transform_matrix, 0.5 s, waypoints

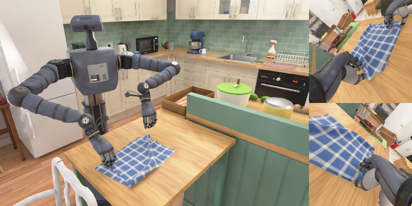R 569 -132 22, -2 5 -100, 94 34 0, 35, tips 15 22 124, 21 72 126, 4 72 125, -13 73 121, -28 75 109. L 471 139 86, -1 -5 -100, -98 20 0, 13, tips 15 -33 124, 21 -61 125, 4 -61 125, -12 -62 122, -28 -64 109. Base. Camera 1395 -362 679, -78 48 -40, 53 85 -2
right matrix: -0.342 0.940 -0.016 0.569 0.939 0.342 0.047 -0.132 0.050 0.001 -0.999 0.022; gripper: 0.035; thumb: 0.015 0.022 0.124; index: 0.021 0.072 0.126; middle: 0.004 0.072 0.125; ring: -0.013 0.073 0.121; little: -0.028 0.075 0.109
left matrix: -0.201 -0.980 -0.013 0.471 -0.978 0.201 -0.047 0.139 0.049 0.003 -0.999 0.086; gripper: 0.013; thumb: 0.015 -0.033 0.124; index: 0.021 -0.061 0.125; middle: 0.004 -0.061 0.125; ring: -0.012 -0.062 0.122; little: -0.028 -0.064 0.109
base: 0.000 0.000 0.000

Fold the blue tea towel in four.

right matrix: -0.343 0.939 -0.016 0.569 0.938 0.343 0.047 -0.132 0.049 0.001 -0.999 0.021; gripper: 0.024; thumb: 0.015 0.028 0.124; index: 0.021 0.066 0.126; middle: 0.004 0.067 0.125; ring: -0.013 0.068 0.121; little: -0.028 0.071 0.109
left matrix: -0.201 -0.980 -0.012 0.471 -0.978 0.201 -0.047 0.139 0.049 0.003 -0.999 0.086; thumb: 0.015 -0.032 0.124; index: 0.021 -0.062 0.125
base: 0.000 0.000 -0.001
